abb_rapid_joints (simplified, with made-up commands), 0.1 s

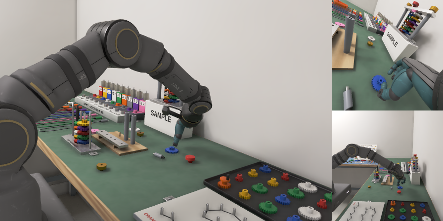R joints -12 51 -5 71 57 47 -69, 594 205 29, -16 22 -96, 68 73 6, 15, tips 14 20 90, 14 59 92, 5 37 62. Torso joints 522. Base. Camera 12 -465 333, 61 76 -22, 79 -61 7
MoveAbsJ [-12.0,50.6,-5.2,70.8,57.4,47.3,-69.2], v10, fine, tool0;
g_MoveTo 15.4;
Set_thumb [13.7,19.9,90.1];
Set_index [14.0,59.1,91.6];
Set_middle [5.0,36.7,62.3];
Set_torso [521.5];
Set_base [0.0,0.0,0.0];

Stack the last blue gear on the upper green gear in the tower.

MoveAbsJ [-13.9,47.9,-4.9,77.9,61.2,37.6,-66.9], v300, fine, tool0;
g_MoveTo 15.8;
Set_index [13.8,59.1,91.5];
Set_middle [4.8,37.0,62.0];
Set_base [0.0,0.1,0.0];
